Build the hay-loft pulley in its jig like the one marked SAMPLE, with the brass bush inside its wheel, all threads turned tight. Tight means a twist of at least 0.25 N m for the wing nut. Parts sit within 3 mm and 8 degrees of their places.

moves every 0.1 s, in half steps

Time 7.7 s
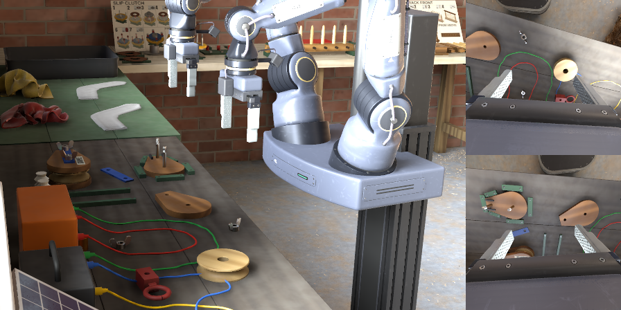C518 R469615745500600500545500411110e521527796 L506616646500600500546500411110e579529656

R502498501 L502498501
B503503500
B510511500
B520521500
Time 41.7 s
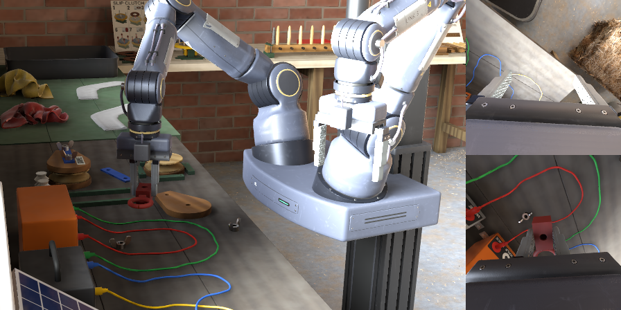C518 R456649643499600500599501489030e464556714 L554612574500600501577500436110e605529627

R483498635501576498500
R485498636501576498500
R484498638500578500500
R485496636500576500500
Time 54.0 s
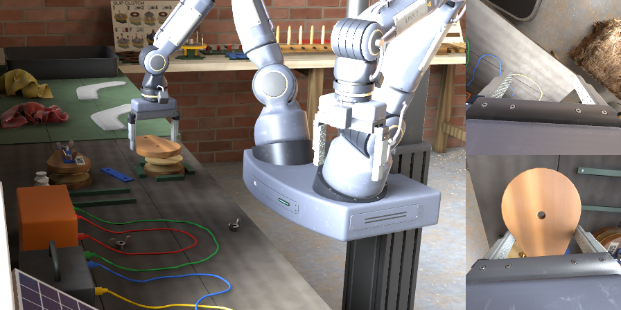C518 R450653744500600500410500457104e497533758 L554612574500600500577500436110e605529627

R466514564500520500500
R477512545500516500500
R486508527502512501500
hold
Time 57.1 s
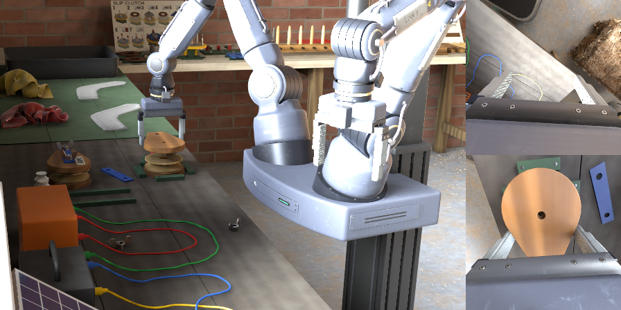C518 R453662782500600500405500470104e495539768 L554612574500600500577500436110e605529627

R501518498
R501520498
R500514500
R502508501
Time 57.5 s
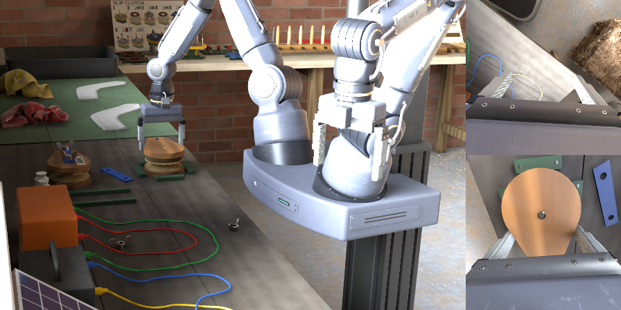C518 R453666782500600500405500470104e493541769 L554612574500600500577500436110e605529627

hold
R503498499
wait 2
R501504498
R500510500
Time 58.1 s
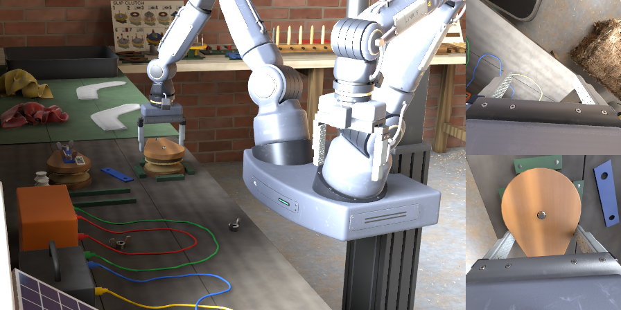C518 R453667782500600500405500470104e492541769 L554612574500600500577500436110e605528627

R500510500
R502508501
hold
R503500499
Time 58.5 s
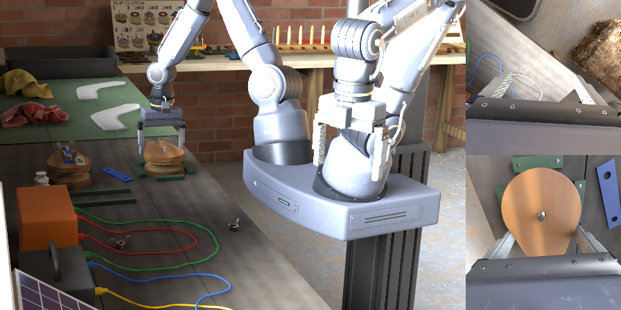C518 R453668782500600500405500470104e491542770 L554612574500600500577500436110e605528627

hold
hold
R503502499500500500510
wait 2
R500500500
R500492500
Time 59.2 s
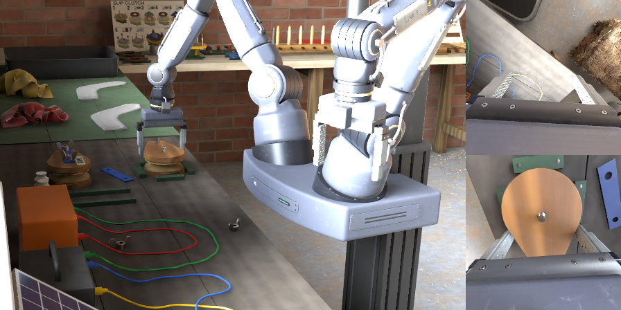C518 R453669782500600500405500470110e490543770 L554612574500600500577500436110e605529627

R500480500
R503466499
R500452500
R499444497
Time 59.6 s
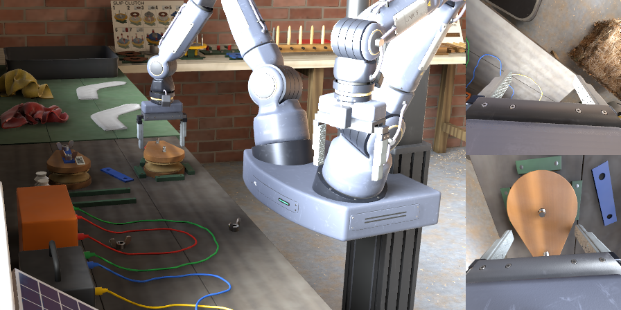C518 R453662782500600500405500470110e495539768 L554612574500600500577500436110e605529627

R495436497
R482446487500494500460
R462468474500482500460
R440488461500470500460
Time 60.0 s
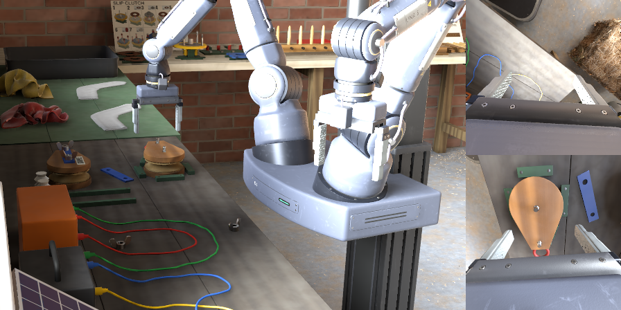C518 R450652780500600500406500466110e499535764 L554612574500600500577500436110e605529627

R419498448500462500500e459524510
R412510441500460500460
R413524442499464502460
R429542452499474502500
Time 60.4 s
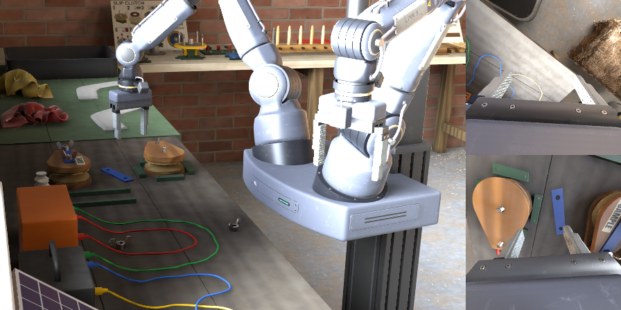C518 R430654767500600500420500439070e488542765 L554612574500600500577500436110e605528627

R452564468
R474566484
R491548495
R500526500
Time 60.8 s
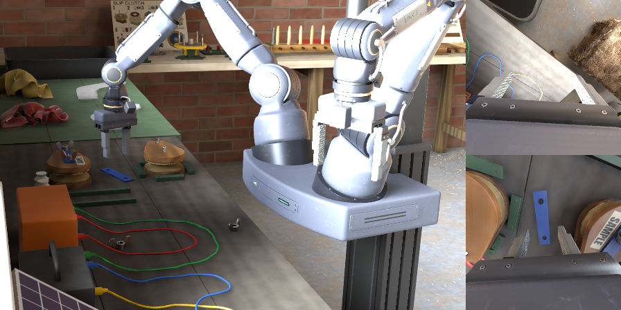C518 R423666762500600500424500435050e477550765 L553612574500600500577500436110e605528627

hold
R504500500
hold
hold
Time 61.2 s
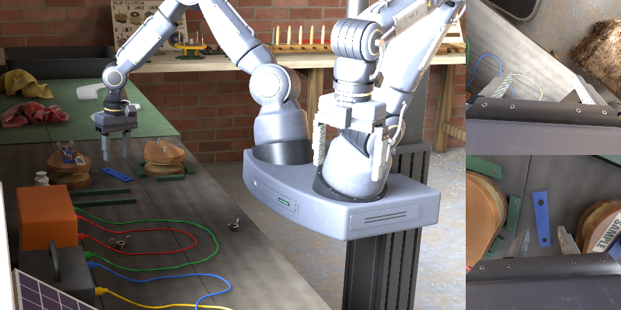C518 R423668762500600500424500435050e476551766 L554612574500600500577500436110e605528627

R502512501
R502528501
R502544504
R502550504
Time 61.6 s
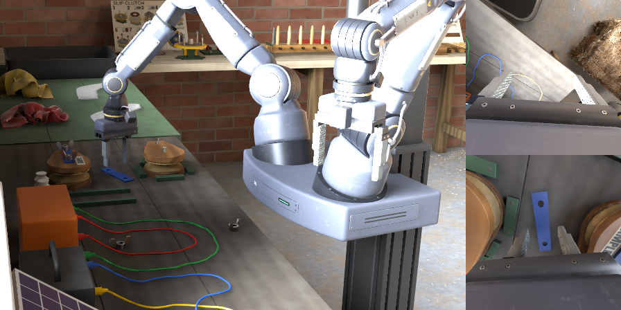C518 R423673763500600500424500436050e473554766 L554612574500600500577500436110e605528627

R503542502500498500500
R503526499
hold
hold
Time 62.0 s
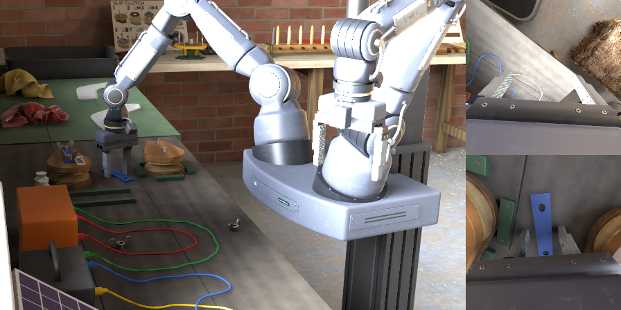C518 R424680763500600500424500435050e470558766 L553612574500600500577500436110e605528627

R500498500
hold
R502498501500500500460
R502498501500500500460
R502498501500500500460
hold
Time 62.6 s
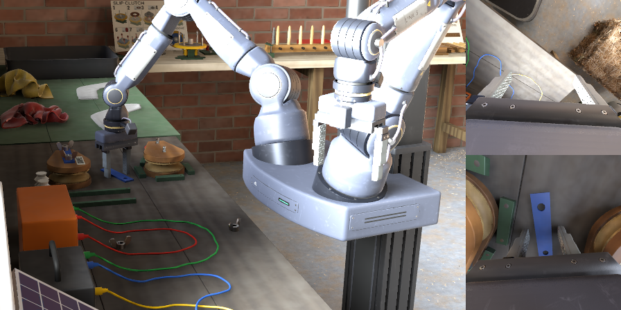C518 R423680763500600500424500435044e470558766 L554612574500600500577500436110e605528627

R503498499500500500460
R503498499500500500471
R503496499
R500482500
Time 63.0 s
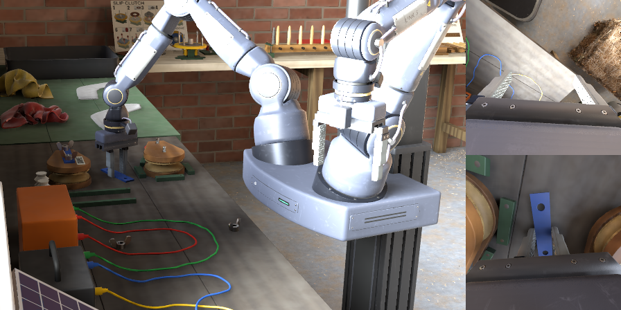C518 R424680763500600500424500435027e470558766 L553612574500600500577500436110e605528627

R500464500
R503434499
R504408500e548450499
R505408503
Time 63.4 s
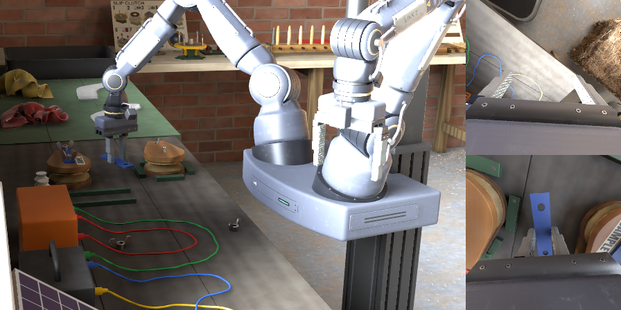C518 R424667763500600500424500435027e477551766 L553612574500600500577500436110e605528627

R506424509500504500500
R518452525500522500500
R531478542500540500500
R533492546500552500500
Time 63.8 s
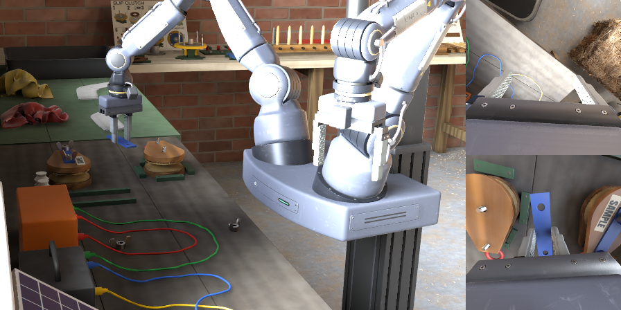C518 R427656768500600500415500447027e484544765 L554612574500600500577500436110e605528627

R524496533500552500500
R513498517500532500500
hold
hold
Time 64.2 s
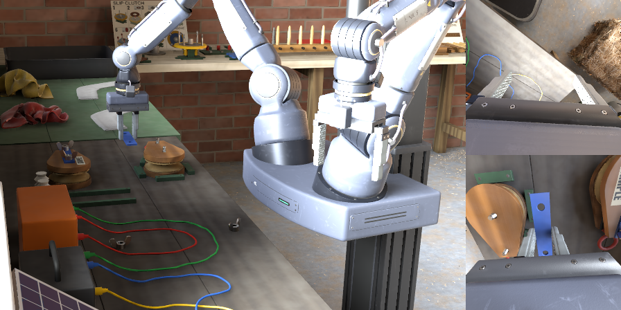C518 R430656772500600500405500470027e486543765 L554612574500600500577500436110e605528627

R502498501
R503498502
R516498508
R533498515
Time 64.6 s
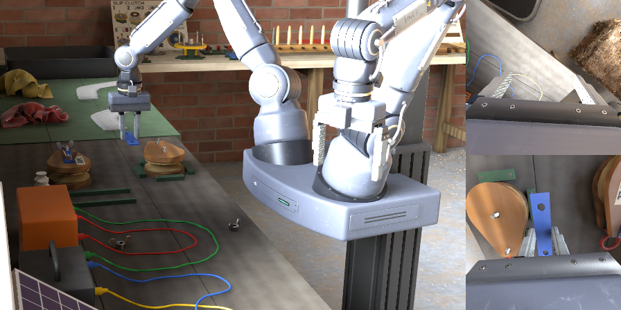C518 R432656774500600500405500469027e487543766 L553612574500600500577500436110e605528627

R561498530
R586498543
R586498543
R569500533
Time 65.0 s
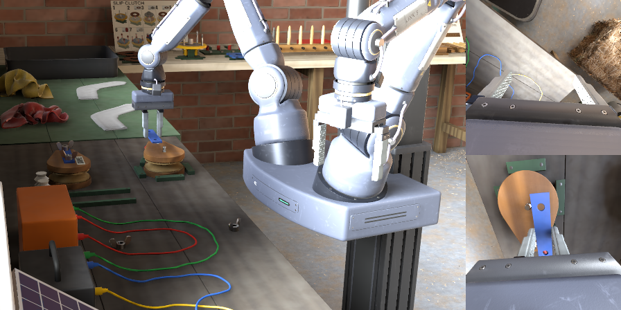C518 R448656782500600500405500469027e495538767 L554612574500600500577500436110e605528627

R541512521
R520522510
R508524502
R502516501
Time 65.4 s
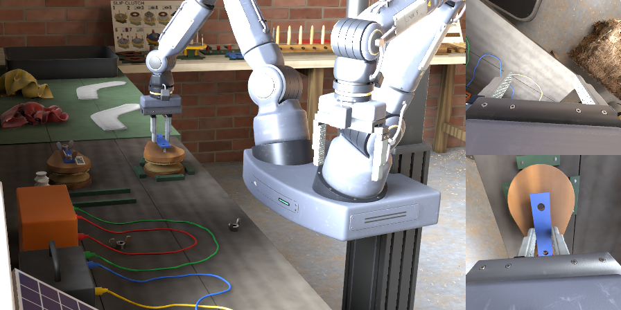C518 R452661784500600500405500469027e496539768 L554612574500600500577500436110e605528627

R500506500
hold
hold
R503506499
R502514501
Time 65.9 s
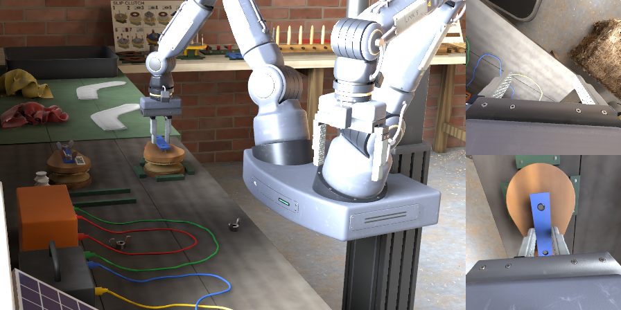C518 R452662784500600500405500469027e495539768 L554612574500600500577500436110e605528627

R502514501
R500510500e497508510
hold
hold
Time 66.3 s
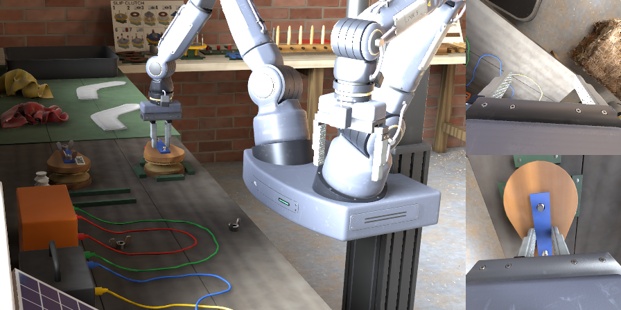C518 R452665784500600500405500469027e493541770 L554612574500600500577500436110e605528627

hold
R500500500500500500515
hold
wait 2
R503500499
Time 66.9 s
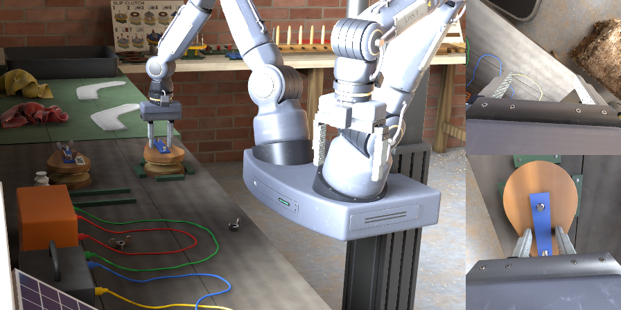C518 R452665784500600500405500469042e493541770 L554612574500600500577500436110e605528627

hold
R503496499
R500482500
R501466498
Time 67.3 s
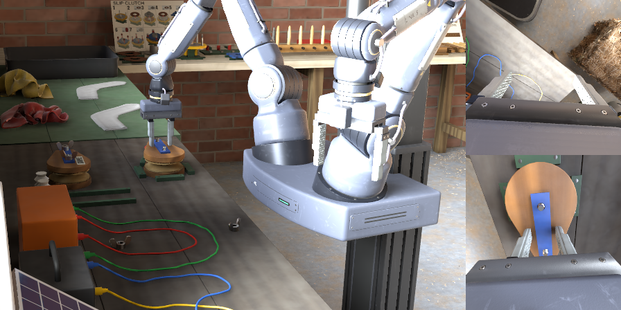C518 R452662784500600500405500469042e494540769 L554612574500600500577500436110e605528627

R502444489
R505434473
R508450444500492500500
R512476416500482500500
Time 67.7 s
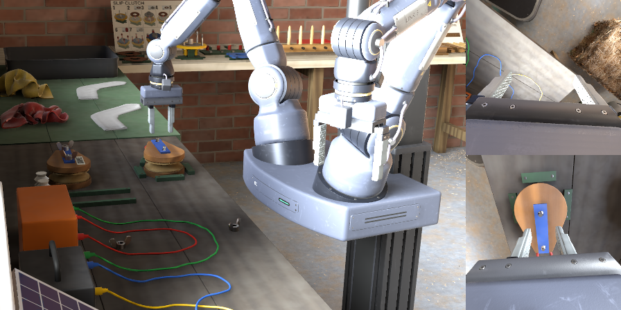C518 R453652775500600500406500465042e502534764 L554612574500600500577500436110e605528627

R514492389500468500500
R517500372500456500500
R518502363500444500500
R516500367500438500500
